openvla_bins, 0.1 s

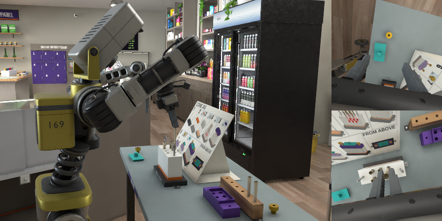R 36 53 1256, 28 94 22, 24 15 -96, 11. L -134 1 1583, -1 99 16, 97 -3 24, 72. Base. Camera 479, 1 -99 -16

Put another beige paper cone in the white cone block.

128 137 130 128 128 128 24 128 128 128 128 128 128 167 128 128 128
